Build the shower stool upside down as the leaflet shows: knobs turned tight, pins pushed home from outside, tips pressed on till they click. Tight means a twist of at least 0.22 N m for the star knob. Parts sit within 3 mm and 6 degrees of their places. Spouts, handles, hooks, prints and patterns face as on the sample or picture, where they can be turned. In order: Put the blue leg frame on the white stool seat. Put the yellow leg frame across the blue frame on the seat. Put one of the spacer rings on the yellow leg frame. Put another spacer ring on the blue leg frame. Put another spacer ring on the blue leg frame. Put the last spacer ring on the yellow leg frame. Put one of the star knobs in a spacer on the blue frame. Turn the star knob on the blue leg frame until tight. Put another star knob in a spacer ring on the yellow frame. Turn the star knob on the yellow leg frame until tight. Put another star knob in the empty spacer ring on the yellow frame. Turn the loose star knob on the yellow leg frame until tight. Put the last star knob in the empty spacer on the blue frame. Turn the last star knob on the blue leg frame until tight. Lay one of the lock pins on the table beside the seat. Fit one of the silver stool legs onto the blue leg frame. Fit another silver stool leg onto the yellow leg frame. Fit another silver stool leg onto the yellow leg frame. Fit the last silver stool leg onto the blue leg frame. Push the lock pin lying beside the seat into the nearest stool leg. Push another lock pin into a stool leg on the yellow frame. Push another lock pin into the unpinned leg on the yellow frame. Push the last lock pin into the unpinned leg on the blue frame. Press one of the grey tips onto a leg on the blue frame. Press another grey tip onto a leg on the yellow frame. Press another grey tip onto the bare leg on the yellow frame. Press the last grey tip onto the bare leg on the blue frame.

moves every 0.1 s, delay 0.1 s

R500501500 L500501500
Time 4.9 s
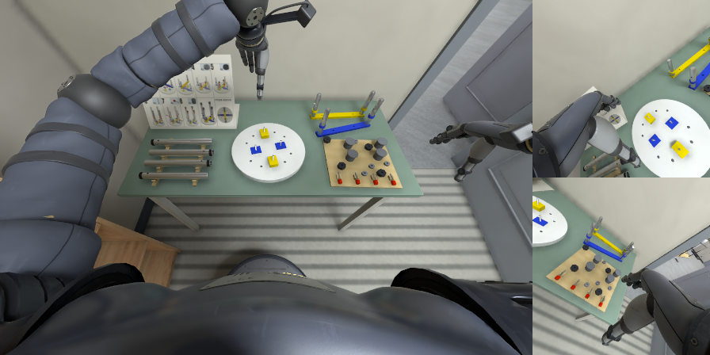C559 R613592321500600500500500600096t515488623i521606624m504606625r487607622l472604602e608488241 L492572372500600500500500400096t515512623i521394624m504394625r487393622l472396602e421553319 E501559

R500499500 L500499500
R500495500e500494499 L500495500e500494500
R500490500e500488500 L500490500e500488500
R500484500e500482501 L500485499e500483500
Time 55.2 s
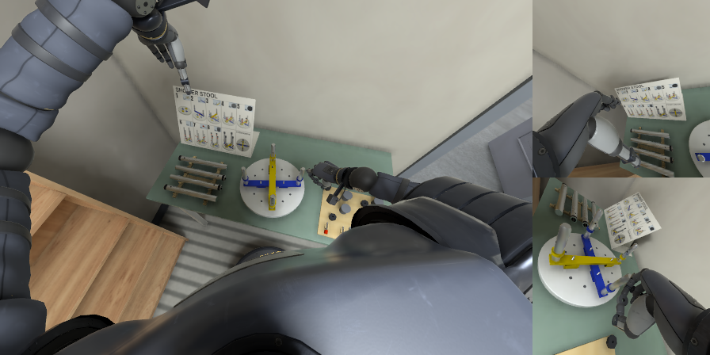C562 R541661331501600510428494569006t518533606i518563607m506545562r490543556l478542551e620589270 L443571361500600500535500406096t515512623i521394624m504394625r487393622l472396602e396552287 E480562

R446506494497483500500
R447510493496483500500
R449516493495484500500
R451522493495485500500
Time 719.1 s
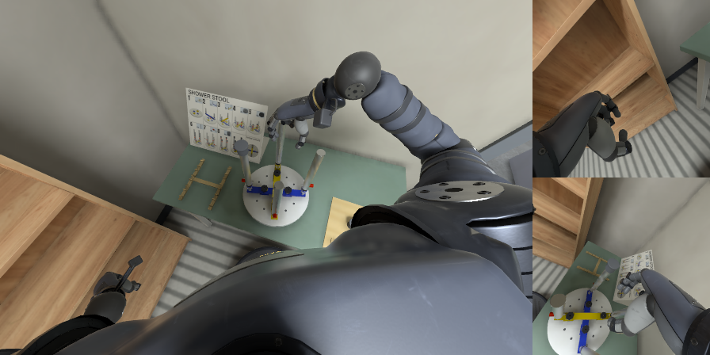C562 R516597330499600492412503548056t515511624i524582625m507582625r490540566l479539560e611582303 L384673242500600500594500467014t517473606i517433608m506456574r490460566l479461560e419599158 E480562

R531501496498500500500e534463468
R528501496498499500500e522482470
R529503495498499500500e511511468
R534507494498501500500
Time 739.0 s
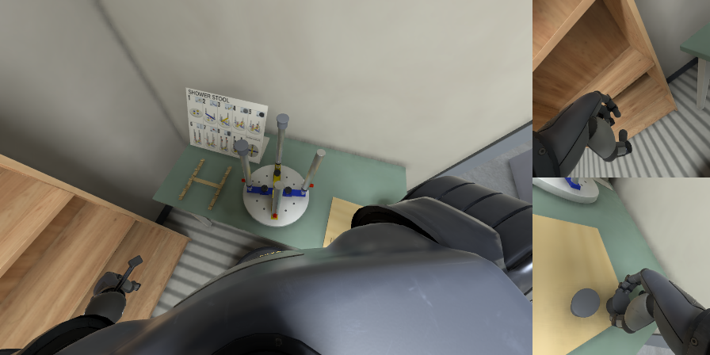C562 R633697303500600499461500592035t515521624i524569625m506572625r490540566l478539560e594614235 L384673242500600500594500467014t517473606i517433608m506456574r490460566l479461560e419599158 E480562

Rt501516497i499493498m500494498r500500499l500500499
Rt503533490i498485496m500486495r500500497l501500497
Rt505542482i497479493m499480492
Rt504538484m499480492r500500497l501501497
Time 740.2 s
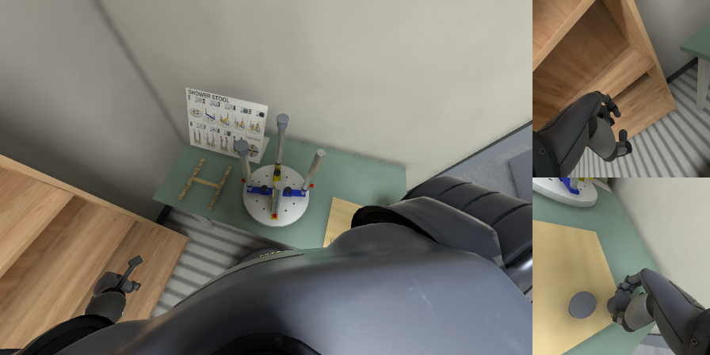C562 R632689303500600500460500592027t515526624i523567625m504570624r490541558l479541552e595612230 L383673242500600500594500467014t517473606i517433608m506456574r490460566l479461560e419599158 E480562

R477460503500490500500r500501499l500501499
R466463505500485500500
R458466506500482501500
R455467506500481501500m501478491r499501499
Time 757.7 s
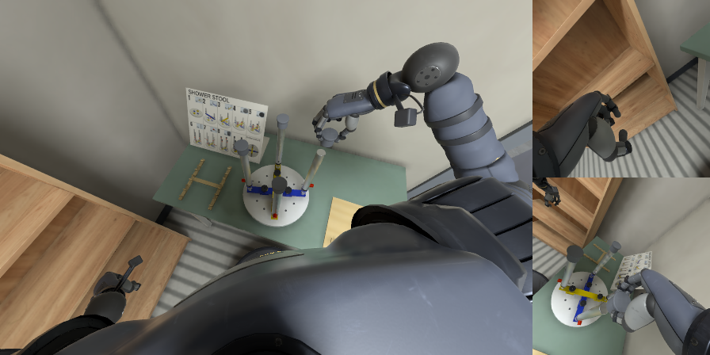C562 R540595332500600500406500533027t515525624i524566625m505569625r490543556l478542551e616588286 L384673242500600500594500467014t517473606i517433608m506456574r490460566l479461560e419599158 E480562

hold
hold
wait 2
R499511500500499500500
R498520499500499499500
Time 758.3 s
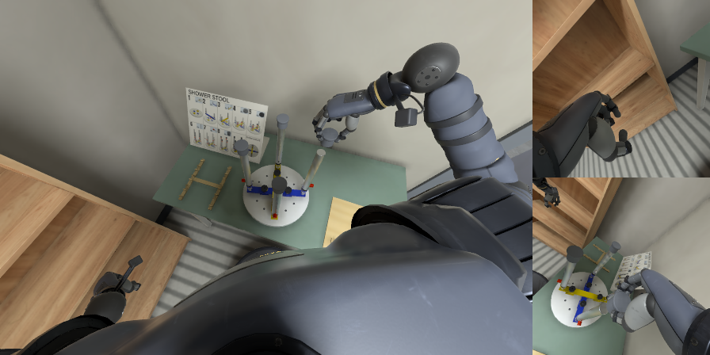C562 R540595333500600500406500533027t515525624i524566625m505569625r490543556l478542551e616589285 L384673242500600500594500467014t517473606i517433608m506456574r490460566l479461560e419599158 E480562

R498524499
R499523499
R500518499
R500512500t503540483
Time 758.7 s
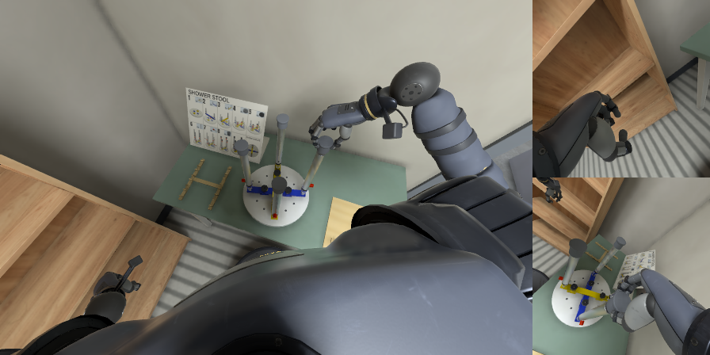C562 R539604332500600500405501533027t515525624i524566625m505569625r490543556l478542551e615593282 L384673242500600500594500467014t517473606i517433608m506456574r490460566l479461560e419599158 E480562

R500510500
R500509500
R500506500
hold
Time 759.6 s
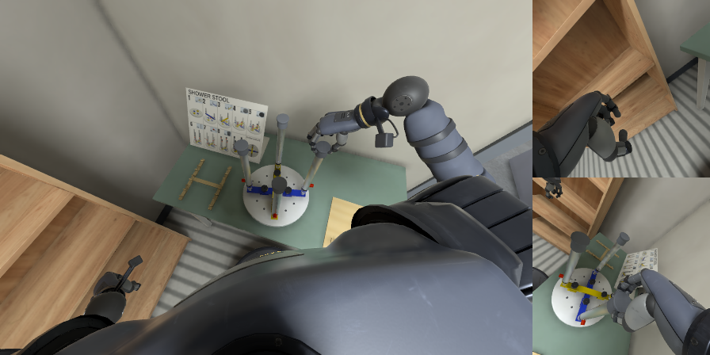C562 R539609332500600500406500533027t514525624i524566625m505569625r490543556l478542551e615595278 L384673242500600500594500467014t517473606i517433608m506456574r490460566l479461560e419599158 E480562

R501514500
R501514500
R501516500t506540483i496476491m500478491
R501519501t506541482i496478492m500479492
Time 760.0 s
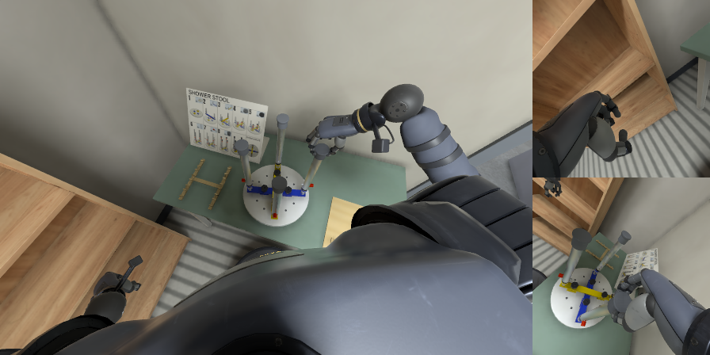C562 R539612333499600501406499533027t513525624i524565625m505568624r490543556l478542551e614597276 L384673243500600500594500467014t517473606i517433608m506456574r490460566l479461560e419599159 E480562

R501519501
R502516500
R501516501
hold
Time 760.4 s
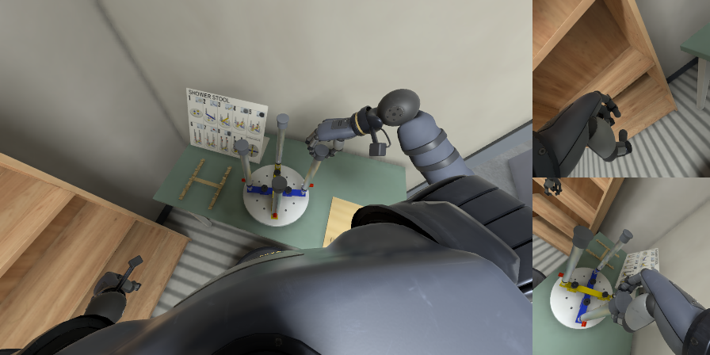C562 R539614333499600501406498533027t513525624i523565625m505568624r490543556l478542551e614598276 L384673243500600500594500467014t517473606i517433608m506456574r490460566l479461560e419600159 E480562

hold
R501506501t505533488i499484495m500485495
R500500501t501512498i500494499m500494499
R500500501t500499500i500501500m500501500
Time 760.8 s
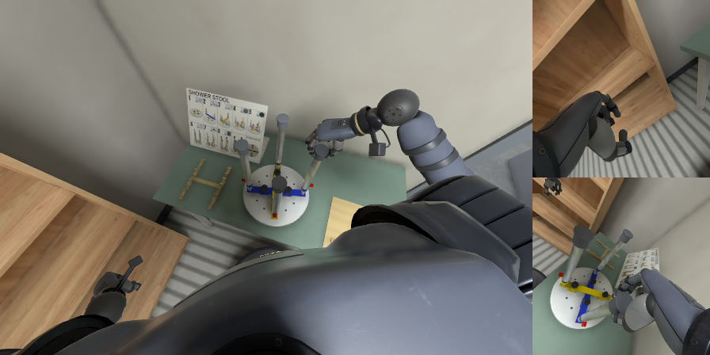C562 R539614332499600501406499533027t514524624i523565625m505568624r490543556l478542551e614598276 L384673243500600500594500467014t517473606i517433608m506456574r490460566l479461560e419599158 E480562

R500500500t499498500i499502500m500502500
Rt500498500i499503500m500503500
Rt500497499i499504500m500504500
R500500500t501489499i500513500m500512500r500498504l501498503
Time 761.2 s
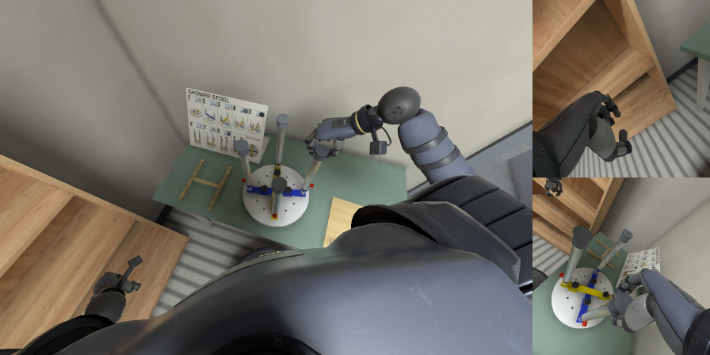C562 R539614332499600500406499533033t513521624i523567625m505571625r490543556l478542551e614597276 L384673242500600500594500467014t517473606i517433608m506456574r490460566l479461560e419599158 E480562

Rt501490500i501514500m500512501l501497504
Rm501507501r500498507l500499504
Rt501498501r500500504l500499502
Rr500500502l501498503
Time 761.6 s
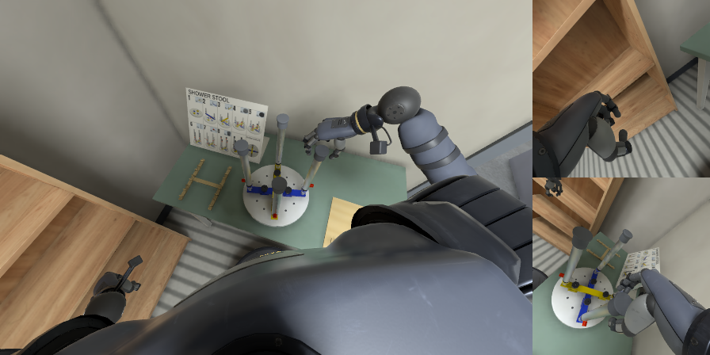C562 R539613332499600500406500533055t514511624i523581625m506582625r490541560l478540554e614597276 L384673242500600500594500467014t517473606i517433608m506456574r490460566l479461560e419599158 E480562

R500494500r500500502l501498503
R500483500r500500502
R503472502r500500502
R509465504500499500500r500500502l500501501
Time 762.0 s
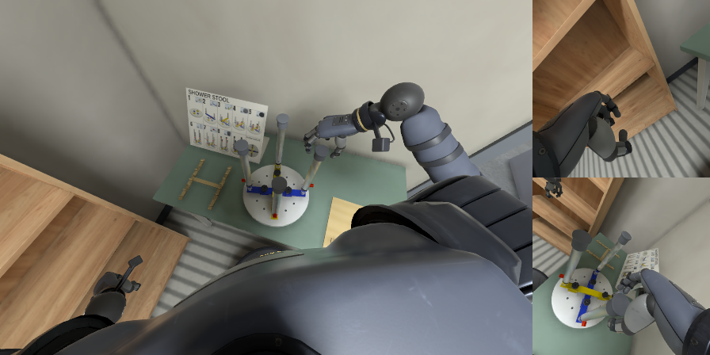C562 R539608332499600500406499533056t515511625i523582625m506582626r490541564l479538558e615594279 L384673242500600500594500467014t517473606i517433608m506456574r490460566l479461560e419599158 E480562

R520470509500497500500e504488512
R533484515500495500500l500501501e502496502
R542494518500494500500
R545498519500494500500
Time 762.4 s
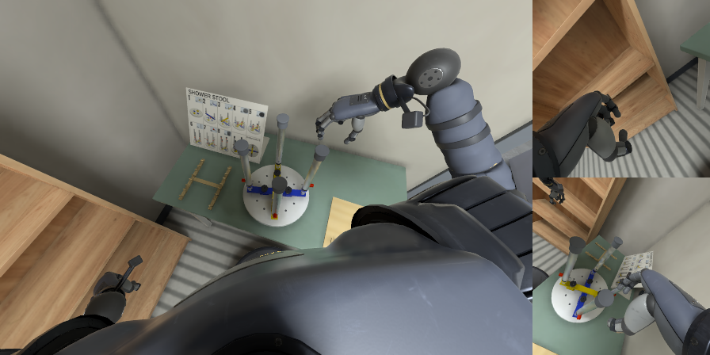C562 R549597337499600500404499528056t515511625i523582625m506582626r490541566l478539559e616591281 L384673242500600500594500467014t517473606i517433608m506456574r490460566l479461560e419599158 E480562

R543499519500495499500
R541499519500495499500
R535498516500495499500
R526499512
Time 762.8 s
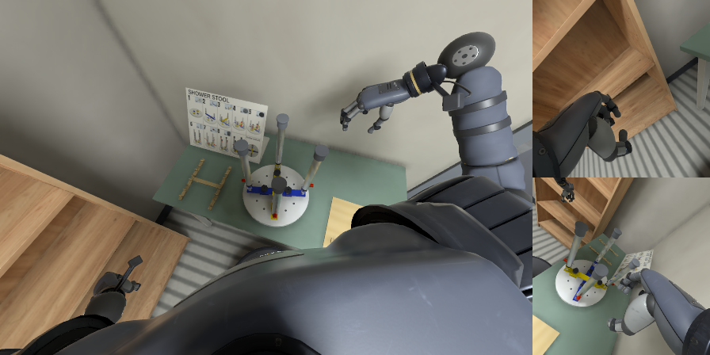C562 R565597344499600500402499521056t515511625i523582625m506582626r490541566l478539559e617590281 L383673242500600500594500467014t517473606i517433608m506456574r490460566l479461560e419599158 E480562

R515500507500498499500
hold
hold
hold
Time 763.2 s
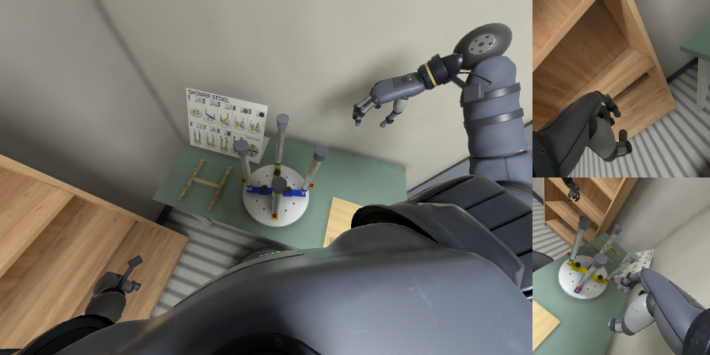C562 R573596347500600500402500517056t515511625i523582625m506582626r490541566l478539559e618587283 L383673242500600500594500467014t517473606i517433608m506456574r490460566l479461560e419599158 E480562

hold
hold
hold
hold
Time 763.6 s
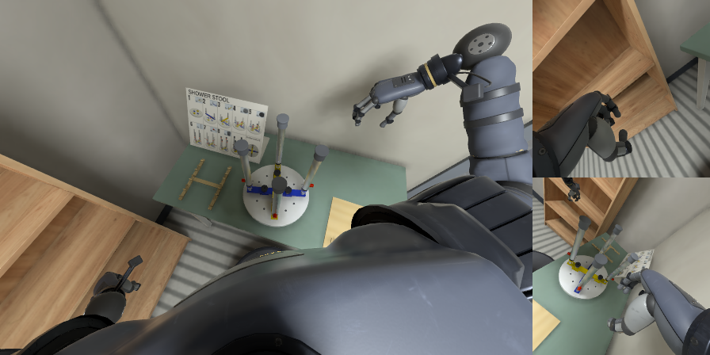C562 R572596347500600500402500517056t515511625i523582625m506582626r490541566l478539559e618587283 L384673242500600500594500467014t517473606i517433608m506456574r490460566l479461560e419599158 E480562

R500501500
hold
hold
hold
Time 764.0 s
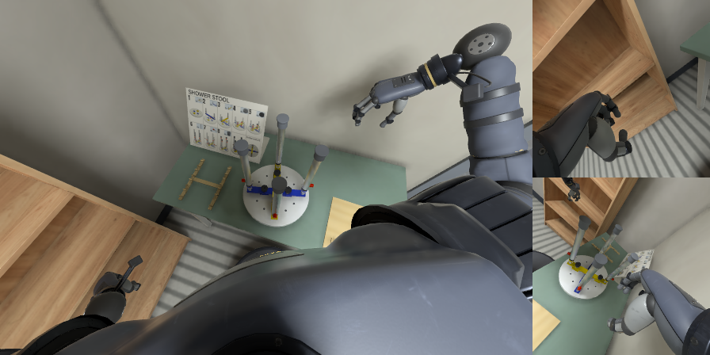C562 R573596347500600500402500517056t515511625i523582625m506582626r490541566l478539559e618587283 L384673242500600500594500467014t517473606i517433608m506456574r490460566l479461560e419599158 E480562

hold
hold
hold
hold
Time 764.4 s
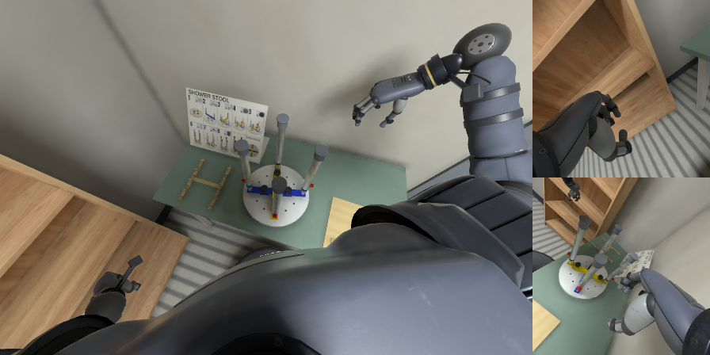C562 R573596347500600500402500517056t515511625i523582625m506582626r490541566l478539559e618587283 L384673242500600500594500467014t517473606i517433608m506456574r490460566l479461560e419599158 E480562

done
